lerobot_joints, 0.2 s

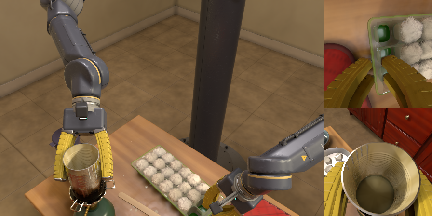R joints 53 20 -77 82 34 -42 53, 742 30 215, 66 48 -58, 58 -81 0, 80. L joints 29 40 -51 80 93 -73 28, 533 264 26, 3 -43 -90, -23 -88 41, 13. Camera 1011 404 781, -64 -41 -65, -55 84 1
{"right_j1.pos": 53.4, "right_j2.pos": 20.2, "right_j3.pos": -77.0, "right_j4.pos": 81.7, "right_j5.pos": 34.0, "right_j6.pos": -42.4, "right_j7.pos": 53.0, "right_grip.pos": 72, "left_j1.pos": 28.7, "left_j2.pos": 40.0, "left_j3.pos": -51.4, "left_j4.pos": 79.6, "left_j5.pos": 93.0, "left_j6.pos": -73.4, "left_j7.pos": 28.0, "left_grip.pos": 12}

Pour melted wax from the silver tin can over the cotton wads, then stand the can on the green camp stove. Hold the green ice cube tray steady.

{"right_j1.pos": 53.4, "right_j2.pos": 20.1, "right_j3.pos": -77.0, "right_j4.pos": 81.6, "right_j5.pos": 33.9, "right_j6.pos": -42.3, "right_j7.pos": 52.9, "right_grip.pos": 91, "left_j1.pos": 28.7, "left_j2.pos": 40.0, "left_j3.pos": -51.4, "left_j4.pos": 79.5, "left_j5.pos": 93.0, "left_j6.pos": -73.4, "left_j7.pos": 27.9, "left_grip.pos": 21}
